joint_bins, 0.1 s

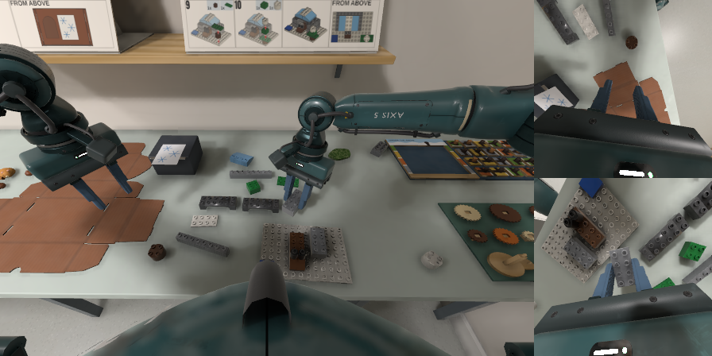R joints 96 29 -103 99 -73 77 -77, 415 -67 70, -19 12 -97, 60 80 -2, 30. L joints 101 71 -89 124 -81 97 -75, 359 291 156, 0 0 -100, -79 62 0, 38. Torso joints 306. Base. Head 0 46. Camera 110 0 455, 70 0 -72, 0 -100 0

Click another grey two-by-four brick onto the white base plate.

126 122 130 132 129 131 116 0 128 128 128 128 128 128 128 89 128 128 128 128 128 128
